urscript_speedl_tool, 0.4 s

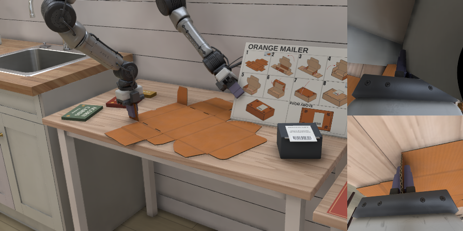R -193 584 1539, 7 100 1, 79 -6 61, 2. L 219 524 1527, 48 55 -68, -46 -50 -73, 3. Base. Camera 1395, -2 36 93, 100 6 0

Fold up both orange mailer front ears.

speedl(in_tool([0.044, 0.028, -0.001, 0.00, 0.00, 0.13]), a=5) # right
rq_move(254) # right
speedl(in_tool([-0.003, -0.002, -0.005, 0.07, 0.05, -0.05]), a=5) # left
rq_move(255) # left
set_base([0.000, 0.000, 0.000])
